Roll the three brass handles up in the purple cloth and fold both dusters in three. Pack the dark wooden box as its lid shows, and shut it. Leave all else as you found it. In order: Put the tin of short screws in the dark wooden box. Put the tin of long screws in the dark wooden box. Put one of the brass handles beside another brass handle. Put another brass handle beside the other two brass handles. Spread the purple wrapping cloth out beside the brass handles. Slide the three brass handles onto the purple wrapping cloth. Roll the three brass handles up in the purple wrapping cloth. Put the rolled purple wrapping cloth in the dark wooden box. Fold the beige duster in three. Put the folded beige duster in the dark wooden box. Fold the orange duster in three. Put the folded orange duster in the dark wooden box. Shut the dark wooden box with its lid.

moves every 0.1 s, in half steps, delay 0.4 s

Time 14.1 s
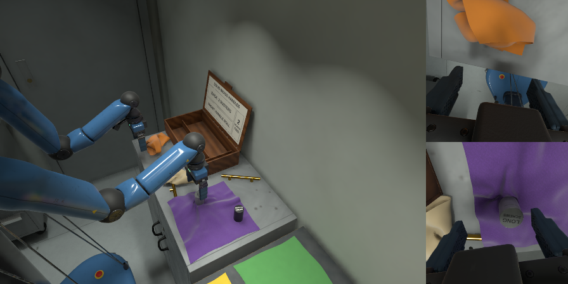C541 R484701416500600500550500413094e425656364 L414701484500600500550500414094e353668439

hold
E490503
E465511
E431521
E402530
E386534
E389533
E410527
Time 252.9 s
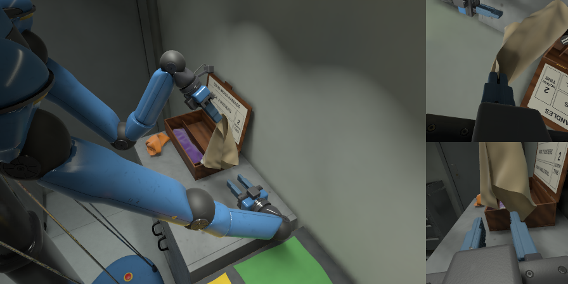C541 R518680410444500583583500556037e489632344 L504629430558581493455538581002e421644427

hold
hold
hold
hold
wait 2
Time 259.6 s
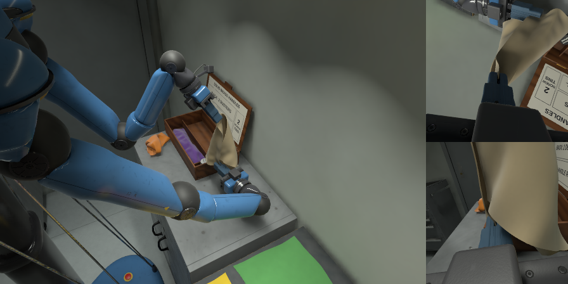C541 R503682431439500580580500561002e479637354 L504629430558581493455538581002e421644427

hold
R494500492495502494500 L501500502496494501500
R488496484491504489500 L503500503489490503500
R483494478489506488500 L503500503487488502500
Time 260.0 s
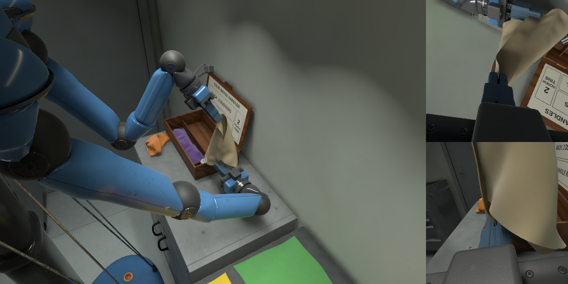C541 R503682431439500580580500561002e479637354 L504629430558581493455538581002e421644427

R483492474487508486500 L503502505487484502500
R486492471486508485500 L505504506483480501500
R494492471484508483500 L508504507480478503500
R502492473484508483500 L510504507480480503500
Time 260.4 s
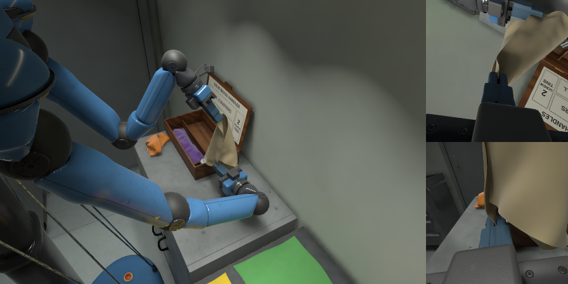C541 R501681428442509581581499559002e469646348 L505629431557582492450543575002e422644428

R509492476486508485500 L510506509482480503500
R515492477486508485500 L508506509485482502500
R517492476486508485500 L510506509485482502500
R521492473486506485500 L510508509485482502500
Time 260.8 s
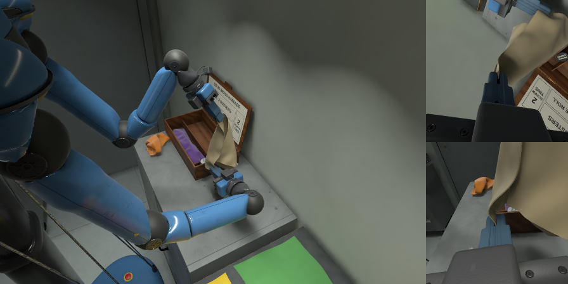C541 R499680421451528582585495553002e457652341 L507630432557581489437552558002e422643429

R521492471486506485500 L510508507485482502500
R522490469487508486500 L510508507483482501500
R524490469487508486500 L510508509482482503500
R524490469486506485500 L509510511484484504500
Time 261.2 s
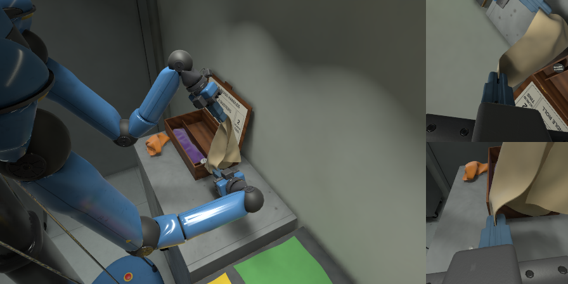C541 R503678416458541581587491549002e454653338 L509632434557581488430556544002e423643431

R523490471486506485500 L510510509485484502500
R524488474486506485500 L510508507485482502500
R524486476486506485500 L508508509485482502500
R526484476486508485500 L508508509483482501500
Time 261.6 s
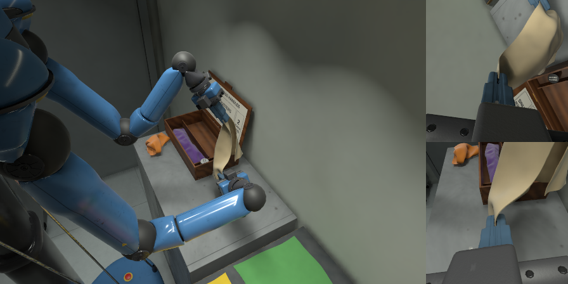C541 R508676409468554578588486545002e452654336 L511634436557581485424559527002e423643432

R530482477486508485500 L508510509483482501500
R533478480486508485500 L508510507485482502500
R534478483486506485500 L508510507485482502500
R537476486486506485500 L508510509484482504500
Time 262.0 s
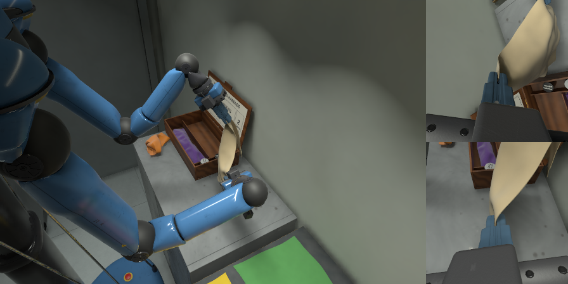C541 R515673403480566572589481542002e452654336 L514636438558579483420560506002e422643433

R539474488486508485500 L508510509484484504500
R536474490486508485500 L508510507485484502500
R536472492486506485500 L507508506483482501500
R535470494486506485500 L506508508483482501500
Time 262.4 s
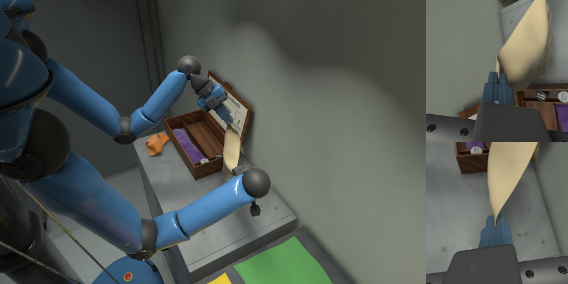C541 R522668400491575566588476540002e456653337 L516638439559579482419558490002e422643434

R535468496486508483500 L506510508485482502500
R534468497486508483500 L507510506485482502500
R535466500484508485500 L507508506482482503500
R537464501484508485500 L507508506482480503500
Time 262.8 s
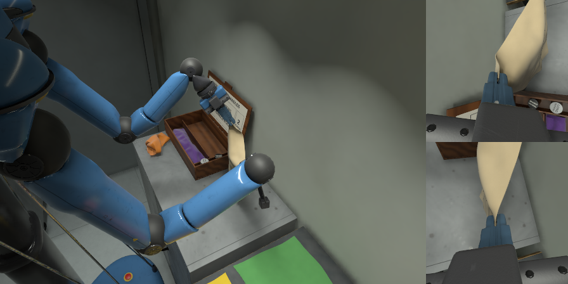C541 R530662397503582557588471538002e461651340 L517640441560577480421555472002e421643435

R537462502486508483500 L507508506483480501500
R536460504486508483500 L505508506483482501500
R538456507484508483500 L505508506483482501500
R535458508484508485500 L505508504484482504500
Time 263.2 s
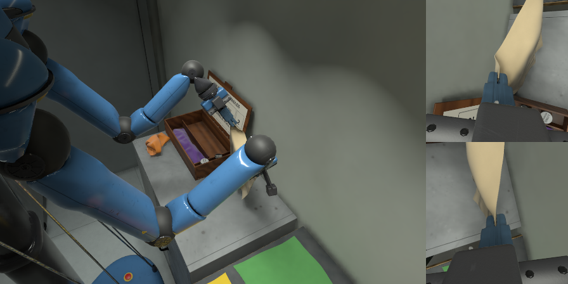C541 R538655397516587547586464537002e467647344 L519643442562576479425548454002e420644435

R522474504490504491500 L503504503489488501500
R508490502
hold
L499500498
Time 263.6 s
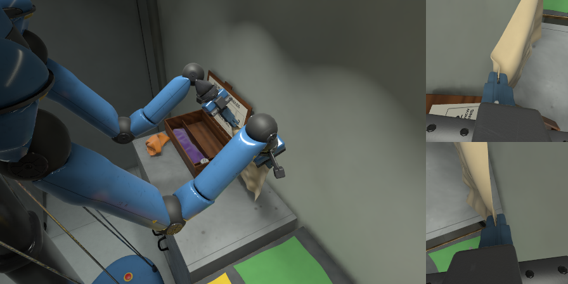C541 R546646398529589535583458536002e473643350 L520645444563574478432540439002e419644436

R499500498
hold
L500500500499500502500
R500500500
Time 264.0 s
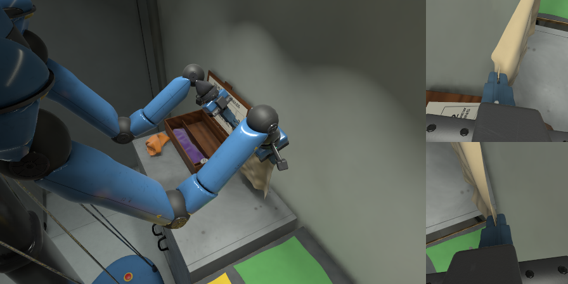C541 R547644399531589534583458537002e474642351 L520645444564573478433539437002e419644436

hold
hold
R499500498 L498498499
hold
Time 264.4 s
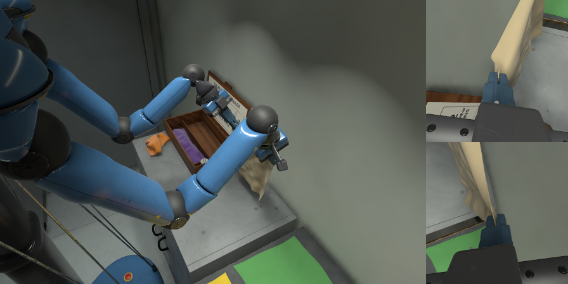C541 R547644399531589534583458536002e473642351 L521645444563574478433538437002e419644436

hold
hold
hold
hold
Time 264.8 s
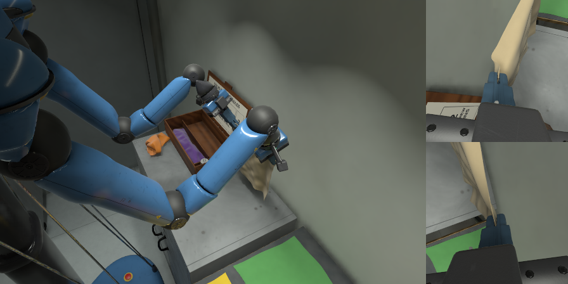C541 R547645398531589534583458536002e473642351 L520645444563574478433538437002e419644436

hold
hold
hold
hold
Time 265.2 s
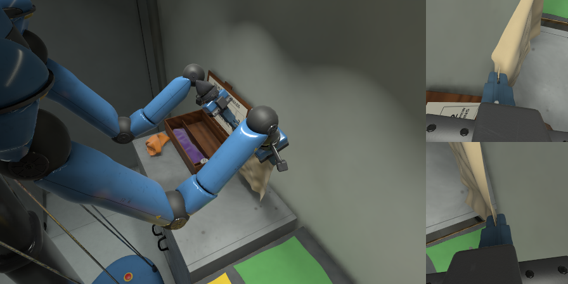C541 R547645398531589534583458536002e473642351 L520645444563574478433538437002e419644436

hold
hold
hold
hold
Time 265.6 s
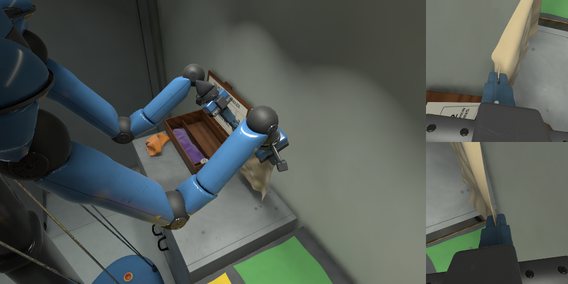C541 R547645398531589534583458536002e473642351 L520645444563574478433538437002e419644436

hold
hold
hold
R504520499498500499500 L502518499
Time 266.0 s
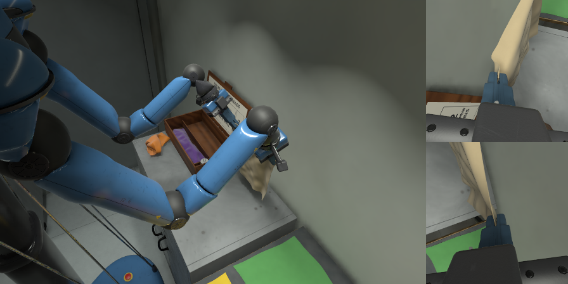C541 R547645398531589534583458536002e473642351 L520645444563574478433538437002e419644436

R509542498 L507538498
R509548498498500501500 L507544496499502502500
R507546496496500501500 L506542495
R506546495496500501500 L504542495499500502500
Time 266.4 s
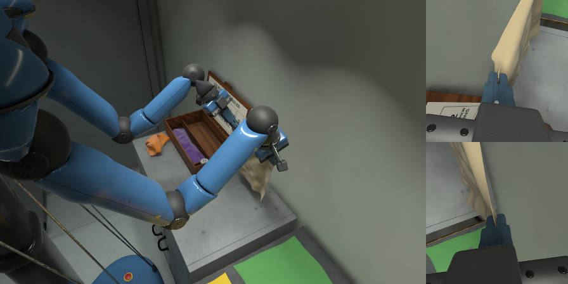C541 R548646398531589533583458537002e473643350 L521647444563574478433538437002e419645436

R502544494 L502542494499500502500
R496542491498500499500 L496542491
R491540487 L491540487
R486540483498500499500 L484538483502500501500
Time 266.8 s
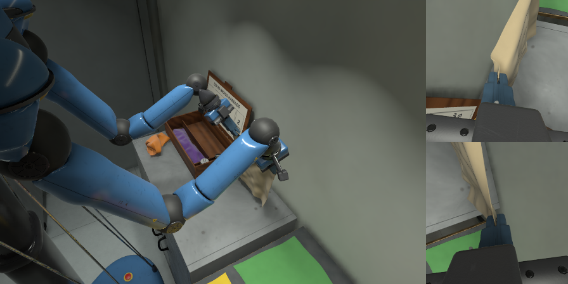C541 R549657398530590531583460538002e470645349 L522656443562575477432537437002e417646434

R479540479499500498500 L479540479
R475538478499500498500 L475538478
R475536478 L473536479501500502500
R475536480498500499500 L474536482
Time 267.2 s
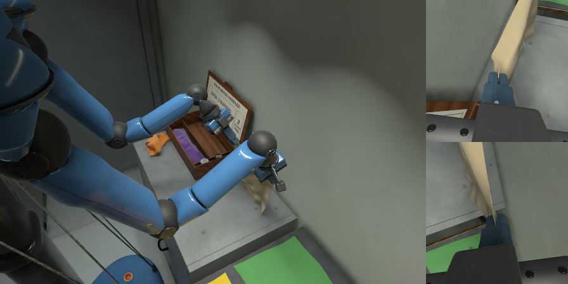C541 R548667395530591530583460539002e465648346 L520666440561576477431537438002e412648432

R473534484 L476536483501500502500
R473534484496500501500 L476534483503502503500
R474534482 L474532482503502503500
R474532482 L472532483503500503500
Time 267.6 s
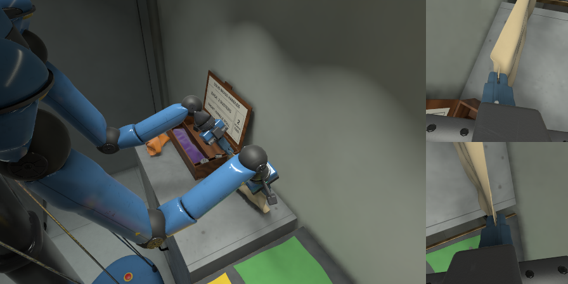C541 R542675390531591529583460539002e457652342 L515674435560576478431537438002e405652429

R472530481498500499500 L472532483503500503500
R472530483 L472530481
R470530483498500501500 L472528483501500502500
R472528481496500501500 L470530483501500504500
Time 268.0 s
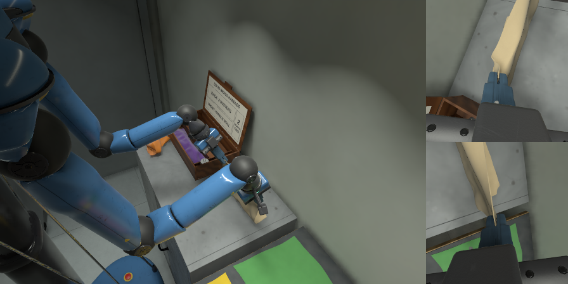C541 R537683387530591527583461540002e450654338 L509682432559578479429537439002e399654427

R472528483495500503500 L470530483498500506500
R472530483 L472530483496500505500
R472528483497500503500 L472528483496500505500
R470528483497500503500 L470526481498500506500
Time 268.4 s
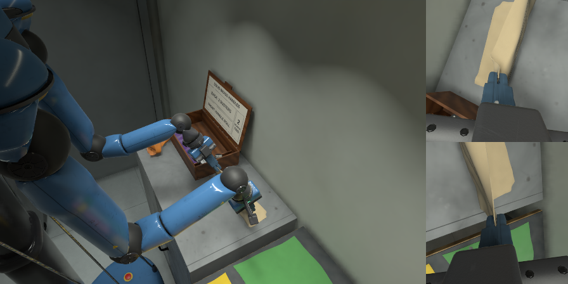C541 R530689383530592525583462541002e443656335 L503689428557580480428536440002e392656424

R468526480497500503500 L470526481498500506500
R468524480497500503500 L470524483497500503500
R466522480494500505500 L466522482496500505500
R464520479494500505500 L464520479493496508500
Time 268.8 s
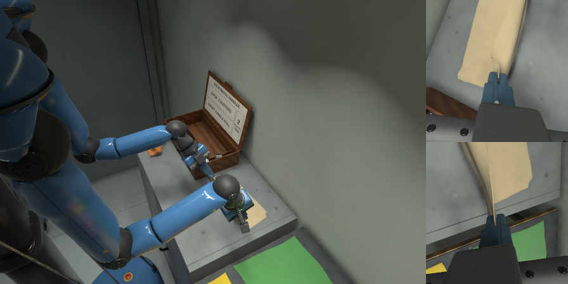C541 R524696379528593523584465542002e437657332 L496695424553582478427532439002e387657423

R463518479494500507500 L461520476491494510500
R459516476491500508500 L459516476488494511500
R461512476493498508500 L461512478488496511500
R475508486496498505500 L477506487494498507500
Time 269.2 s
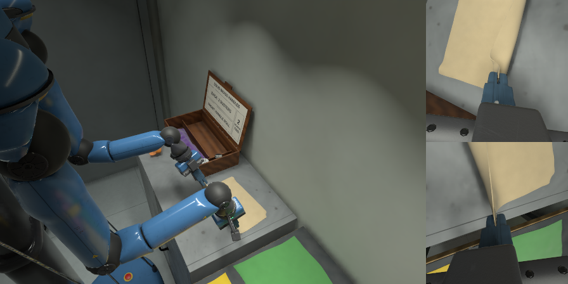C541 R516701375525595519585469543002e430658329 L489700420550583476427527437002e381658422

R493502496
L500500500
hold
hold
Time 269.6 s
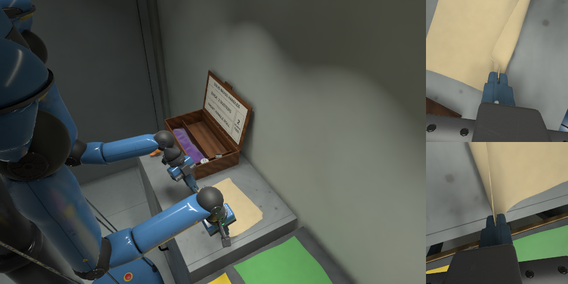C541 R509704370520597515586475545002e426658327 L481703415545585472427517433002e376658421

hold
R503500503496500505500 L501500502498490506500
R507502506493498508500 L504502507498480514500
R510504509493498510500 L508504509497478516500
